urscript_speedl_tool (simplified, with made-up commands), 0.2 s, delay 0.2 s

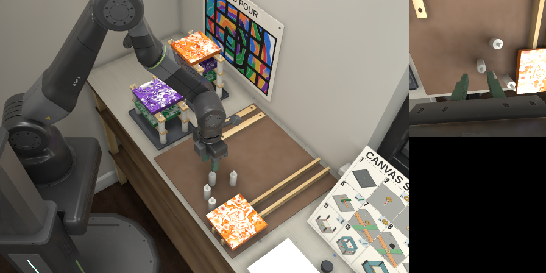R 19 1012 713, 2 100 -3, 58 -3 -81, 36. Base. Camera 1919, 0 78 63, 100 0 0

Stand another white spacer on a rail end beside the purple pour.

speedl(in_tool([-0.001, 0.002, 0.033, 0.00, 0.00, 0.00]), a=5)
rq_move(171)
set_base([0.000, 0.000, 0.00])
